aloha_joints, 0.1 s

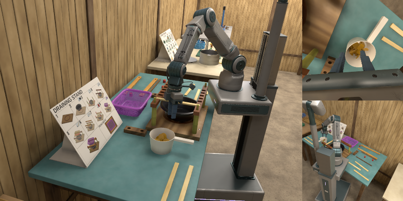R joints -26 41 28 95 -21 42 45, 450 417 170, 4 13 -99, -30 95 11, 38. Torso joints 533. Base. Camera 552 1534 771, 0 -90 -43, -100 -2 4
[-0.456, 0.707, 0.484, 1.664, -0.374, 0.739, 0.777, 0.34, 0.533, 0.000, 0.000, 0.000]

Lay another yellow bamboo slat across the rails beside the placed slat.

[-0.545, 0.800, 0.507, 1.557, -0.450, 0.720, 0.699, 0.34, 0.532, 0.000, 0.000, 0.000]
